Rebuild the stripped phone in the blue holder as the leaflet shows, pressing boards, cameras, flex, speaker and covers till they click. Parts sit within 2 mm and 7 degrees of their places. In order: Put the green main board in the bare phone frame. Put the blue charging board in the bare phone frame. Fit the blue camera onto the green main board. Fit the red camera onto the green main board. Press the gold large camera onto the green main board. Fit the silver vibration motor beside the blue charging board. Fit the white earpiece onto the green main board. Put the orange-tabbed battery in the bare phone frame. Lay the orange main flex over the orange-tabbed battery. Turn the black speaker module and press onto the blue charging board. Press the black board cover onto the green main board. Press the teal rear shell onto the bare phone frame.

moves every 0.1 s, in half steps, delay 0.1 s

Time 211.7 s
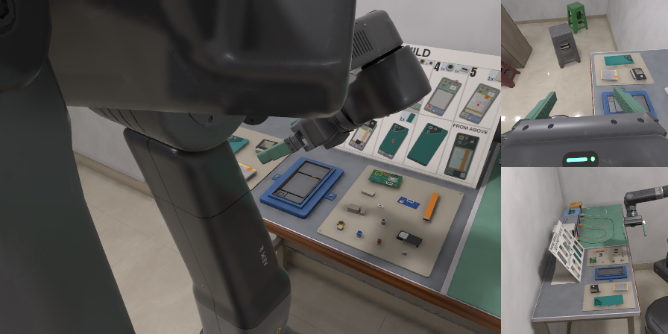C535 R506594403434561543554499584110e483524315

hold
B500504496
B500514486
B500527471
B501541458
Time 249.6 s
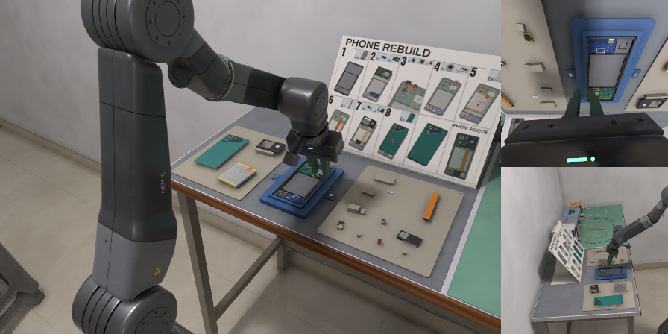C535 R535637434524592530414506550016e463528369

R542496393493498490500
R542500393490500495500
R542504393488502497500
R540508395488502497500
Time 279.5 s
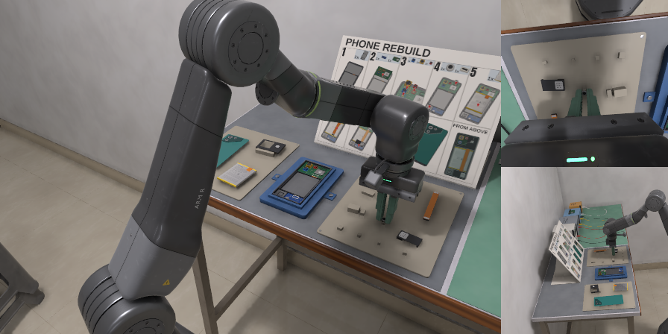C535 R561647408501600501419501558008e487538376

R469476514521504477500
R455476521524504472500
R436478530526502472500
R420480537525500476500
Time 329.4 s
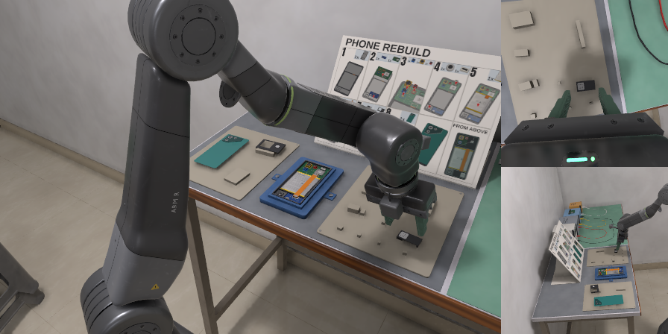C535 R568641394528595515575488434053e478531364

R512522503484500531500
R510522501484500529500
R508518502486500527500
R504514502489500521500
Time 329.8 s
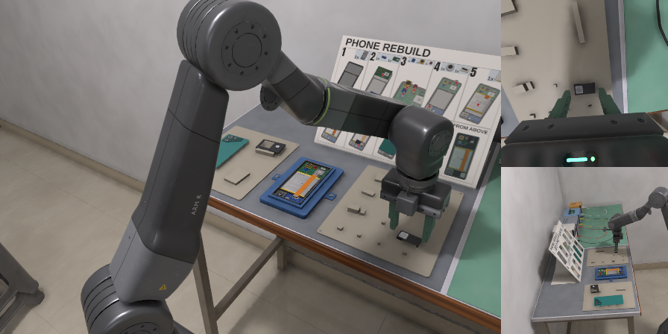C535 R571646395504600502576498435053e492539372

R500514500495500512500
R498512498
R498508498
R496506500
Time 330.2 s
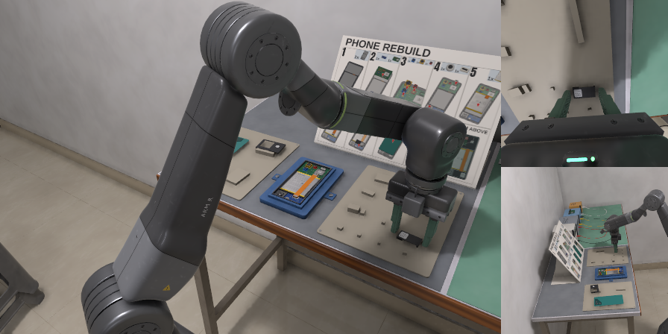C535 R571649395499600500576501435053e496541373

R496504500
hold
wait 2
R498498500500500498486
hold
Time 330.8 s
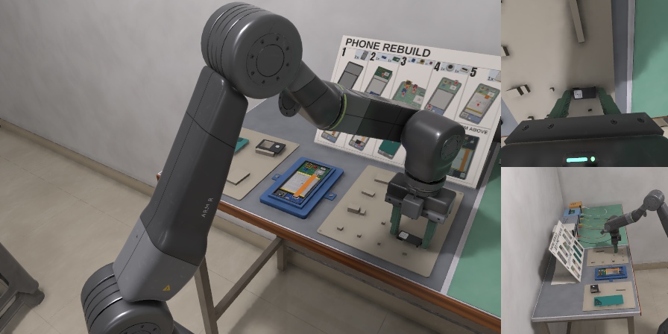C535 R571650395499600500576501435053e496542373

hold
R498498498
hold
hold
hold
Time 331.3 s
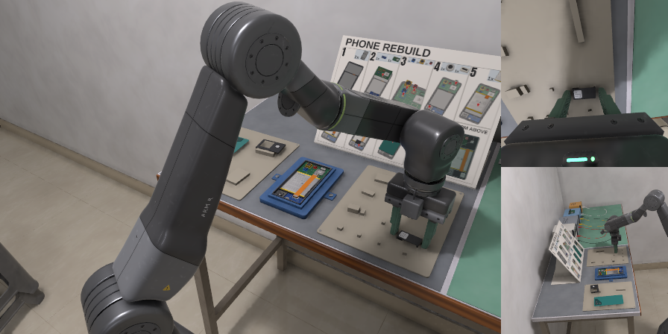C535 R571650395500600500576500435050e496541373

hold
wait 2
R498486500
R498474500500498500500
R494474500502488496500
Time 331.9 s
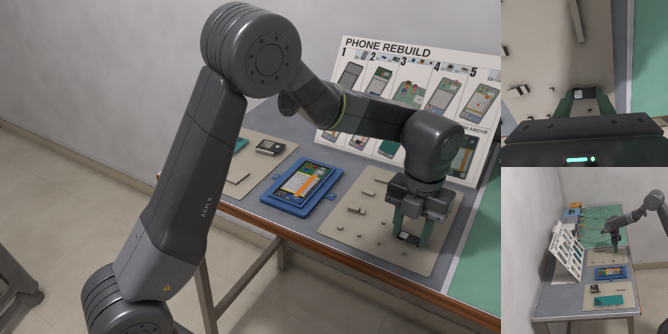C535 R571648395500600500576500435043e495541373

R490480503505478490500
R486482507507470486500
R483482509505468484500
R481484509505466484500
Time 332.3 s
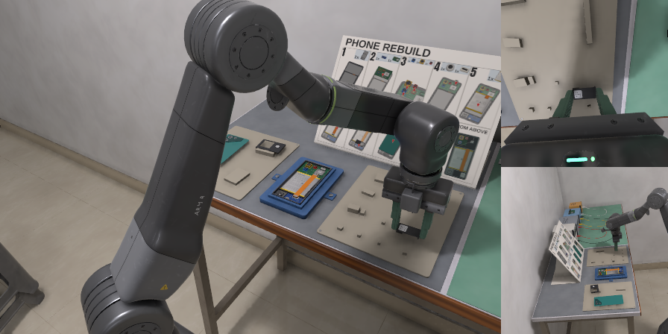C535 R569644396507600504586496449043e488537370

R481486511505466484500
R481486511505466484500
R479488511503466484500
R477488511501466486500
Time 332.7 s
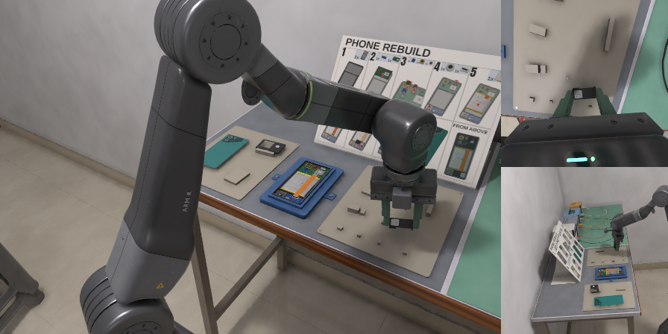C535 R565642398517598510595486472043e481533368

R477490511499464486500
R477490511499464486500
R477492511499464486500
R475492514499466486500
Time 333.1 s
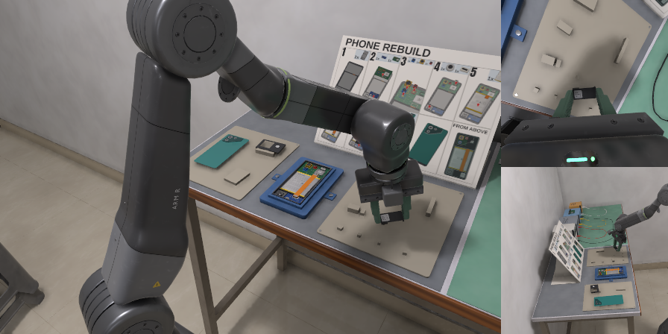C535 R561640401523596515597477495043e476531366

R475494514497466486500
R475494514495464486500
R475494514495464488500
R473494514495464488500
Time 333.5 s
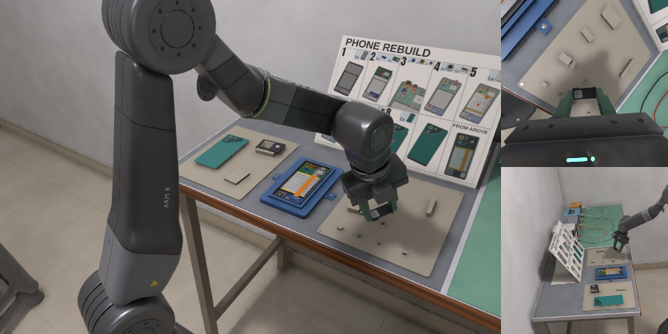C535 R556639404529594520591466524043e469528364

R475496514493464488500
R475496516493464488500
R473496516493464490500
R473496514491464491500
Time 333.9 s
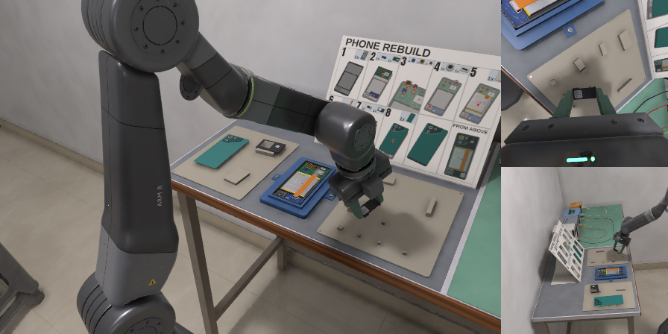C535 R551638407531592524578461549043e465527363

R475496514491464491500
R475498516492464492500
R473498516490464493500
R473498516490464493500
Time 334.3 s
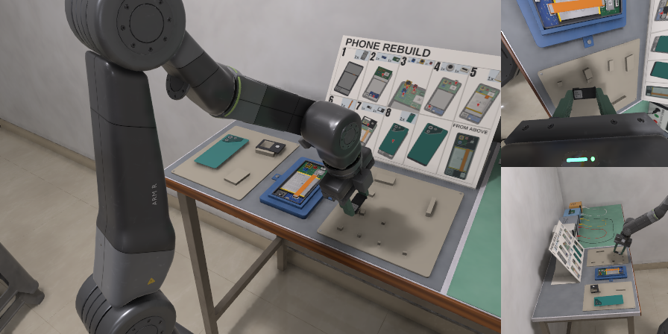C535 R545637411530592526559460570043e462526362

R473500514490466493500
R475500514490466495500
R475500514490464495500
R475500516490464495500
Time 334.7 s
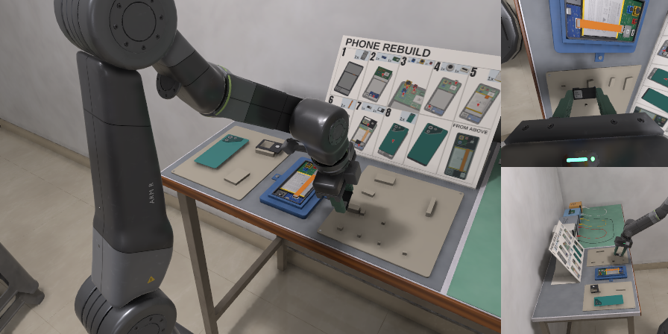C535 R540637414528592526537464586043e460526362

R473500516488464497500
R475502514488464497500
R475502514488464497500
R475504514488464497500
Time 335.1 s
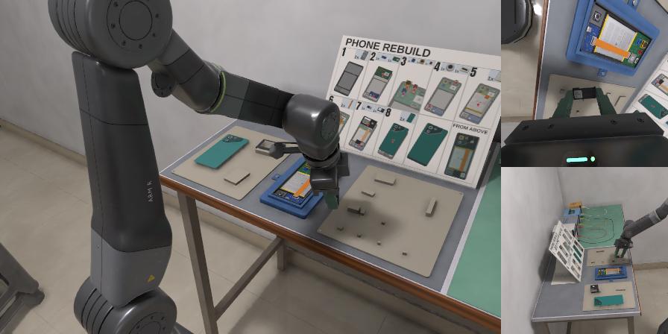C535 R534638417524594525511472595043e459526362

R475504514488464499500
R475504514488464499500
R475504514486464501500
R475504514486464501500
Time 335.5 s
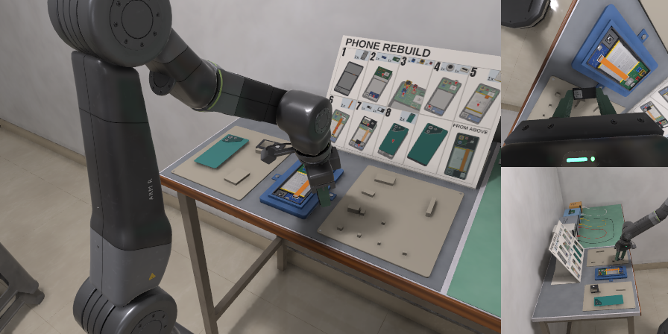C535 R529639420519596522484481597043e459526364

R477504513488464501500
R477504513488464501500
R477506513486466503500
R477508513486466505500
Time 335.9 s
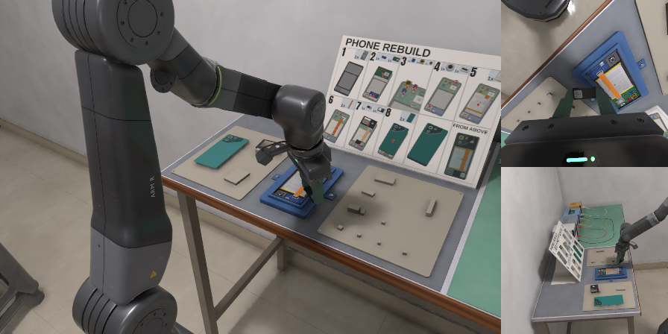C535 R525640423514597518462489592043e459527366

R479508513486464505500
R479508511486464505500
R479508511486466505500
R479508511486466507500
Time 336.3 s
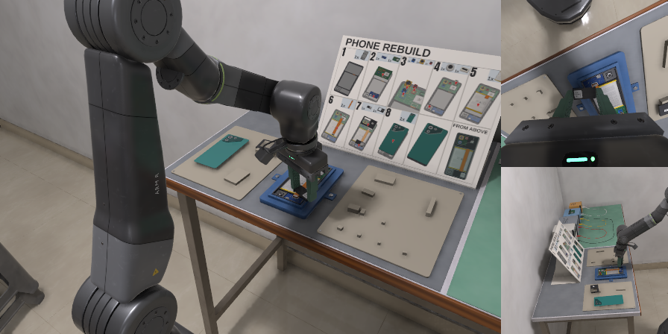C535 R520642426506599509437497577043e461528372

R481508509488468507500
R488506505492480504500
hold
hold
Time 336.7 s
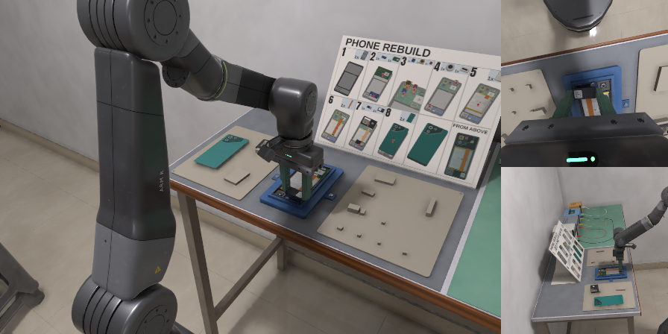C535 R517643428501600502424500565043e463529375

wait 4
R500500498
hold
hold
hold
R494502502498490502500
R490504505494482502500
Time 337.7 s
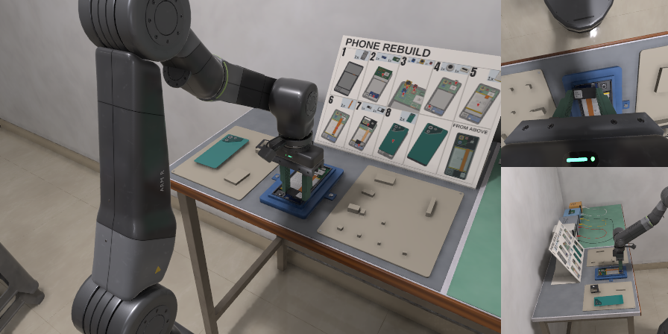C535 R517644428501600502423500564043e463529375

R492504502496486502500
hold
hold
hold
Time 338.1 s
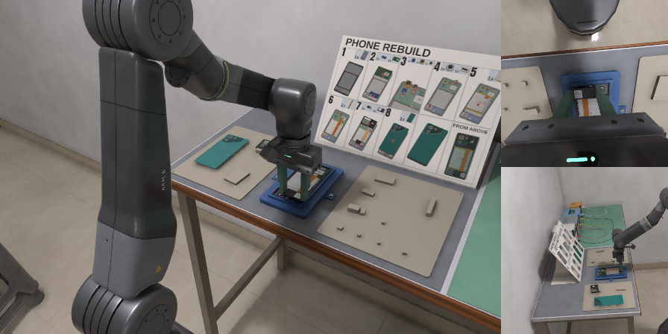C535 R516645428500600500418500558043e463530376

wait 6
R500502500
R500504502500502498500
R500506502
R498506500
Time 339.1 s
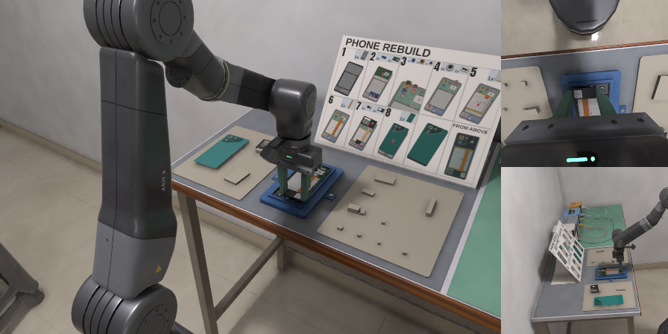C535 R516645429501600500419501559043e463530377

R498504498
R500502496
hold
R500500496
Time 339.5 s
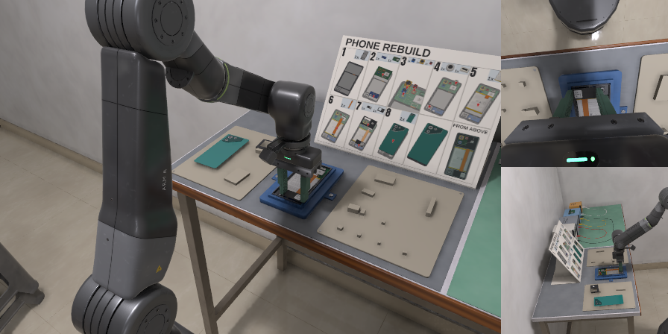C535 R516646429501600500419501559043e464530377

hold
hold
R498498498500500500510
R498498498500500500504
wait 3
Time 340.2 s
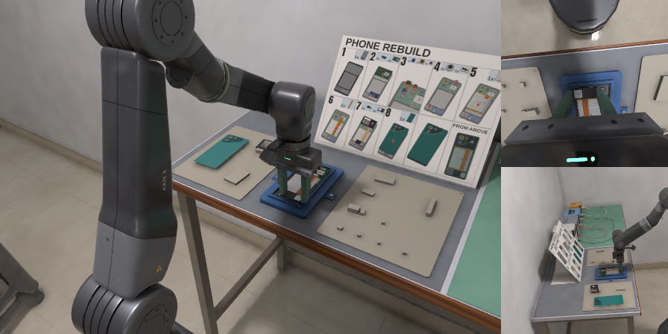C535 R516646428501600500419500559047e463530377

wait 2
R500494498
R500488498500500500460
R500490498500500500460
R498496500500500500460
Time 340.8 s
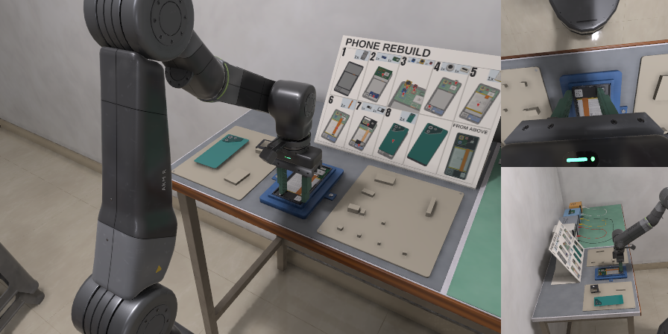C535 R516645428500600500419500559047e463530376

hold
R500498500500500500460
R500498498
hold
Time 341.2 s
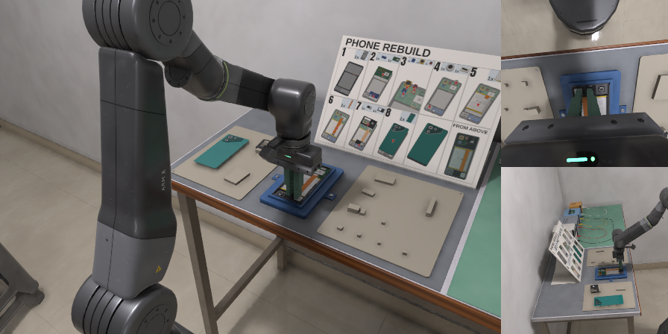C535 R516645428500600500419500559000e463530377

hold
hold
R498504500
R498508500
R498508500
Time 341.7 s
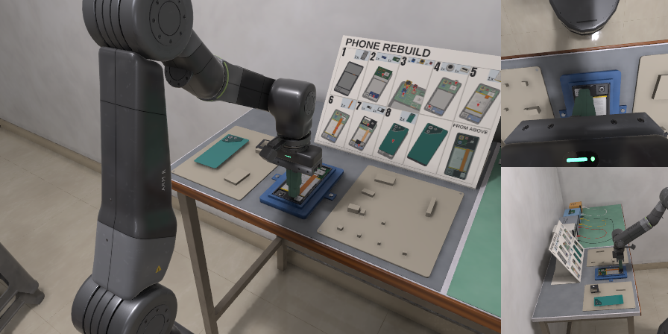C535 R516645428500600500419500559000e463530377

R500506498
R500510498
R500518498
R500524498
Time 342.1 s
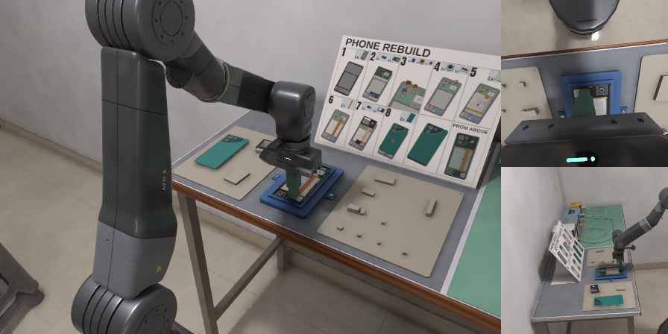C535 R516646428501600500419500559000e464530378

R498532498
hold
hold
R500508496
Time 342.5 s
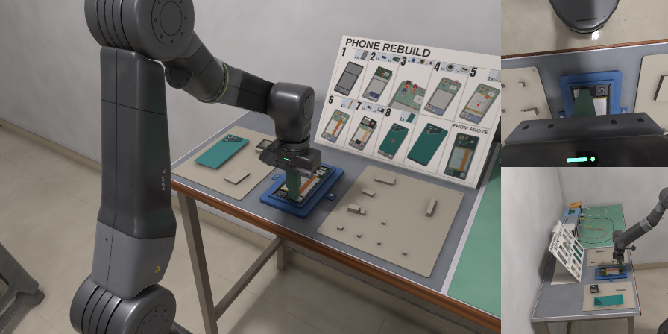C535 R516647429501600500419501558000e464530378

R500486498500500500500
R498474506512500493500
R495468518523498485540
R492474533529498480540
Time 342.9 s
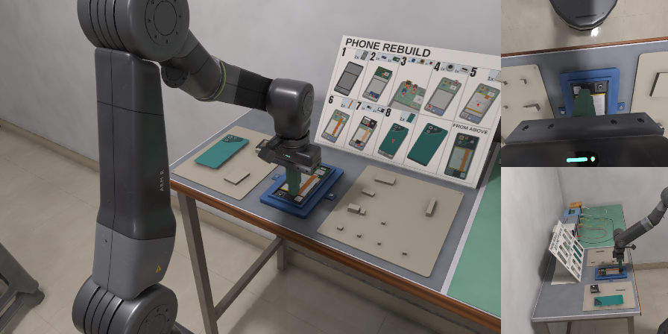C535 R516643430504600506419500558000e462529375

R491476549533496480540
R488478571533494484540
R483480589531492488540
R482486603524492493534
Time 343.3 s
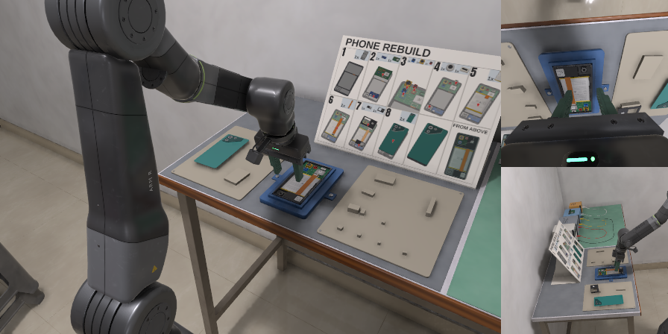C535 R513638442516595529417497555057e456527369

R481490609514494497500
R481498611504494500500
R481502609498496500500
R480508605496496498500
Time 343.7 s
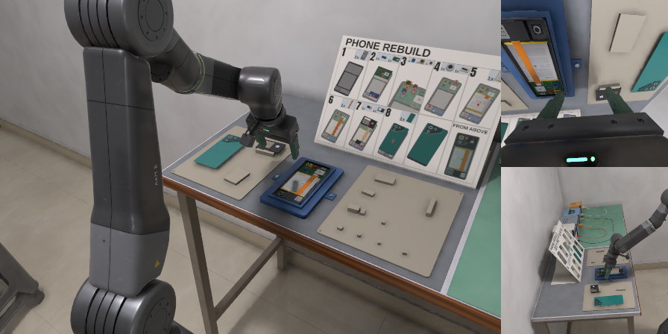C535 R509637469516592536414495551080e457531383

R482512597496498496500
R485514575500500494500
R489514549502500494500
R495506522502500496500
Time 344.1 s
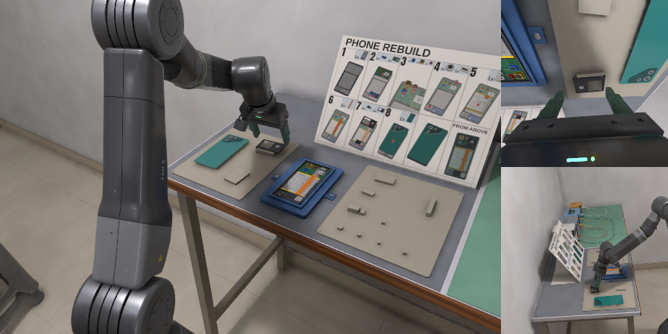C535 R506640485519592534414499550080e458536394

hold
R500498498
hold
hold
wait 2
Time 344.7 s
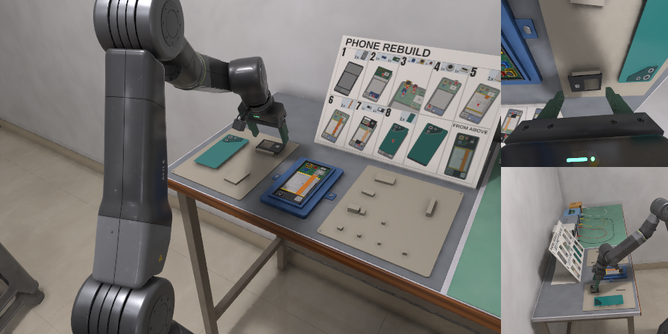C535 R506641486520592535414500550080e458538397

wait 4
R500516506
R501530512500500498500
R503530512
R502516506
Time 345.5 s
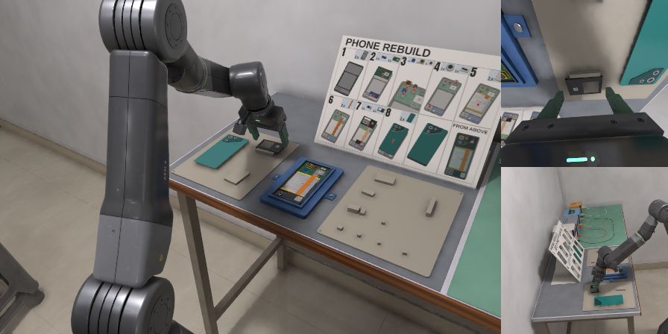C535 R506646489521592534414501550080e458540401

R504508502502500500500
R502506502
hold
hold
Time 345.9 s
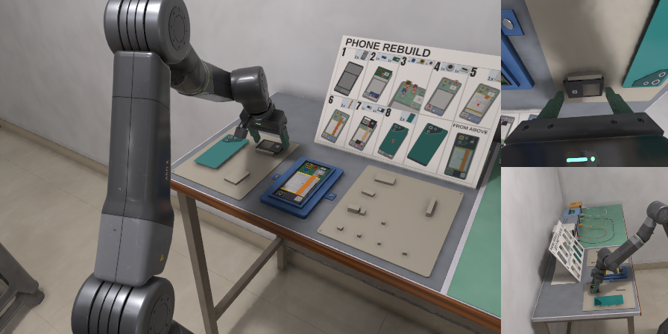C535 R506647489521591535414500550080e459541402

hold
hold
R500498498500500500486
hold
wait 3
